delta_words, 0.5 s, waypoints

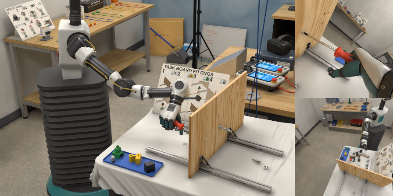R 77 985 1643, -8 99 -14, -50 -16 -85, 0, tips 53 16 119, 18 28 74, 6 33 67, -8 33 60, -24 37 53. Base. Camera 1853, -1 44 90, 100 3 0

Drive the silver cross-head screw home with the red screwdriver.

R right 11 away 13 tipaway 14 cw 5 tipright 8t500500500i500500500m500503498r499505497l502501500 B500500500
